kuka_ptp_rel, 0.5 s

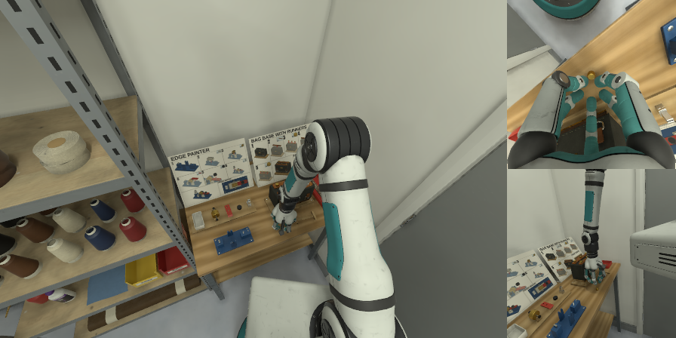R joints -15 46 118 1 16 -14, 476 113 65, 0 0 -100, 88 47 0, 27, tips 0 -22 147, 20 -6 146, 12 17 146, -13 18 146, -20 -7 147. Torso joints 829. Base. Camera 21 197 953, 66 8 -75, 12 -99 0

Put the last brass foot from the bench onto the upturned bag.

PTP_REL {A1 -0.11, A2 6.97, A3 -3.06, A4 0.22, A5 -3.92, A6 -0.11}
GRIP(27.3)
